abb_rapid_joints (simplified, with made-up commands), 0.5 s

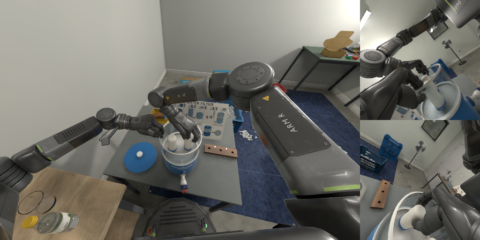R joints 100 0 -117 72 -60 113 18, 400 -70 234, -13 -16 -98, -64 -74 21, 35, tips 15 21 124, 24 70 125, 6 72 125, -10 42 56, -22 41 51. L joints 57 49 -68 97 143 -52 -85, 407 63 246, -7 -64 -77, 8 76 -64, 1, tips 15 -37 124, 24 -54 125, 6 -53 125, -10 -43 56, -22 -42 51. Torso joints 275. Base. Head -4 46. Camera 100 -3 698, 65 -5 -76, -7 -100 1
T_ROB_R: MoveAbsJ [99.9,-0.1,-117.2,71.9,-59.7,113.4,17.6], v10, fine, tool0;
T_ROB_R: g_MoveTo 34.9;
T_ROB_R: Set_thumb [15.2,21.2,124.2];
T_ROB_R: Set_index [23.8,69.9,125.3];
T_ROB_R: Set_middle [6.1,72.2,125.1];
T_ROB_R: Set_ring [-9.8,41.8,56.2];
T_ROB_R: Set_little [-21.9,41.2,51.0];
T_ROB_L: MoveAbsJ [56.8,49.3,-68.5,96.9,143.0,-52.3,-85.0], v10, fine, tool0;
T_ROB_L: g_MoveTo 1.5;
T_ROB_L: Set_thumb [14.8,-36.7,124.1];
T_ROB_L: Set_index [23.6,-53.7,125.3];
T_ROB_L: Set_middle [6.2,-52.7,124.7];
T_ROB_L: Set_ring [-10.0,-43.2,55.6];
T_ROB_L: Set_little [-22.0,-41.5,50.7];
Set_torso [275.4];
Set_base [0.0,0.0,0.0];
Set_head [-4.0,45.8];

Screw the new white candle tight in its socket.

T_ROB_R: MoveAbsJ [97.8,15.8,-115.0,70.6,-35.3,95.4,56.2], v150, fine, tool0;
T_ROB_R: g_MoveTo 20.0;
T_ROB_R: Set_thumb [18.2,40.7,119.7];
T_ROB_R: Set_index [22.7,59.8,122.8];
T_ROB_R: Set_middle [6.1,62.2,122.1];
T_ROB_R: Set_ring [-10.3,42.6,55.4];
T_ROB_R: Set_little [-21.9,42.2,51.0];
T_ROB_L: MoveAbsJ [56.6,49.3,-68.3,96.8,143.3,-52.5,-85.5], v10, fine, tool0;
T_ROB_L: g_MoveTo 0.0;
T_ROB_L: Set_thumb [17.6,-52.7,119.0];
T_ROB_L: Set_index [22.0,-45.5,121.7];
T_ROB_L: Set_middle [5.2,-46.6,121.8];
T_ROB_L: Set_ring [-10.2,-43.5,55.5];
T_ROB_L: Set_little [-21.7,-41.5,50.6];
